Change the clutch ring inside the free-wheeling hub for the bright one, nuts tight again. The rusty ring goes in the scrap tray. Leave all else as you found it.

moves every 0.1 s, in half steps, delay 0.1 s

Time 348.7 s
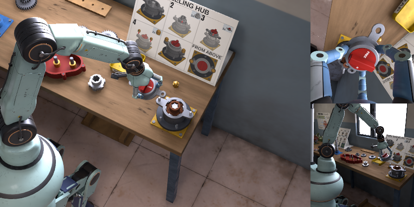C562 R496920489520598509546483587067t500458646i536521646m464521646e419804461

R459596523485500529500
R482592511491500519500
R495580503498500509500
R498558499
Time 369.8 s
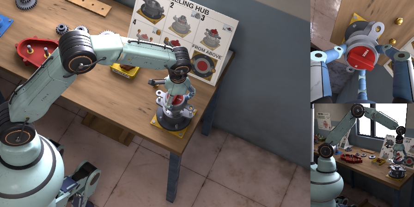C562 R526920476500600500548500588066t500455646i535520646m467519646e448820461

hold
R500500500
hold
hold
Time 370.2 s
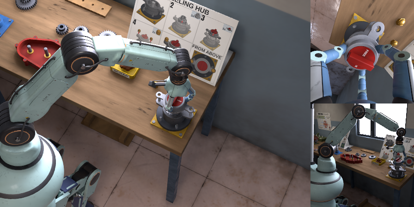C562 R526922476500600500547500588066t500455646i535520646m467519646e448821462

Ri469478486
R500500500
R502506501
R502510501
R502512501
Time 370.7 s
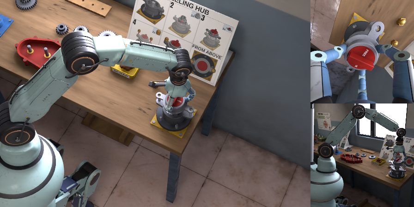C562 R526923476500600500547500588066t500455646i536519646m467519646e449821462

R500512500
R500514500
R500516500
R500522500
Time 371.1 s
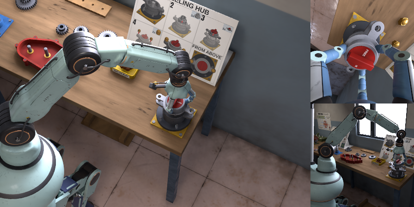C562 R526926476500600500547500588066t500455646i536519646m467519646e450823462

R500524500t500527492m530481486
R500518500
R500512500
R500508500
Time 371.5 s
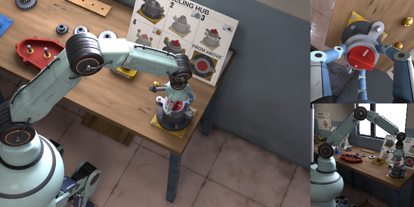C562 R526931476500600500547500588066t500455646i536519646m467518646e451824463

R500504500
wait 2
Rt500514497i483488495m516490495
Rt500500501i499500500m501500500
R500498500t500498500i502501500m498501500
R500492500t500496500i503502500m497502500
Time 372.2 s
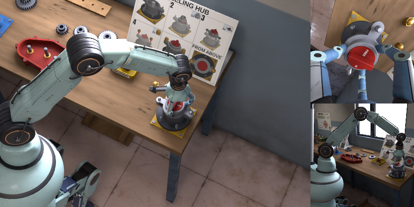C562 R526932476500600500547500588068t500454646i536520646m466519646e452825463

R500478500t500493500i508505500m490506500
R499460502t500492500i508505500m489507500
R497438503501496496500t500498500i505504500m492505500
R489426512503488487500t500502500m497502500
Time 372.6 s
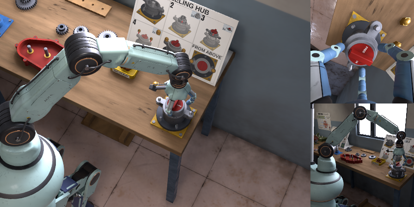C562 R526927476500600500547500588084t500447646i543524647m458524646e450823462

R469450550507466474500
R448488590508442464500
R441524607504430469500
R443550604497428479500
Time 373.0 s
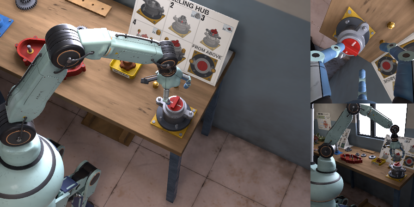C562 R520917487517598506523490597087t500448646i544526647m455526646e436812463

R454572592491430495500
R460586579484434512500
R475588556479444527500
R491580532477456533500
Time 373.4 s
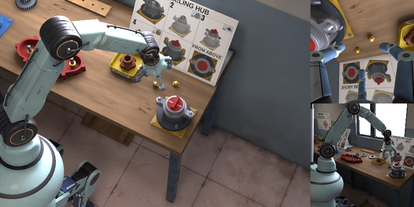C562 R509931507517598509471496596087t500448646i545526647m455526646e436816472

R497560513486474522500
R497542503495490509500
R498520499
hold
